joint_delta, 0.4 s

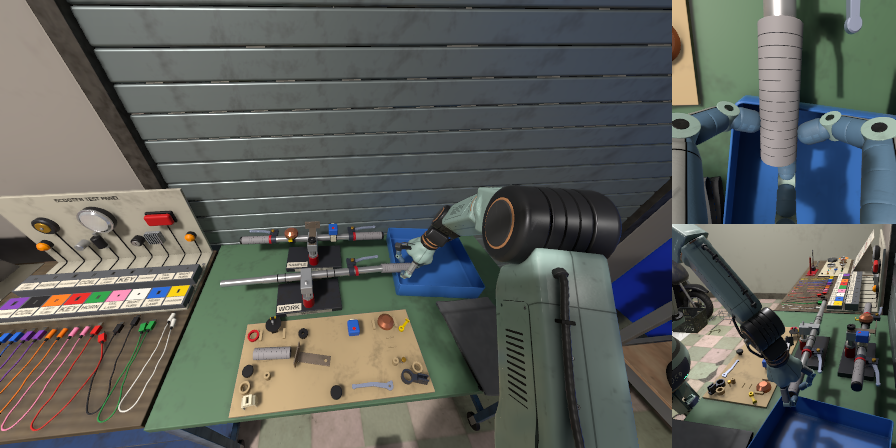R joints 13 39 87 29 46 -9, 570 -53 103, 13 31 -94, 91 -41 0, 34, tips 0 -29 134, 15 13 129, -21 16 133. Torso joints 279. Base. Camera 58 205 740, 77 -2 -64, -3 -100 0

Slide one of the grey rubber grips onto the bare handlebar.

R500500501501500499485t500507496i493491496m515488491 B500500500
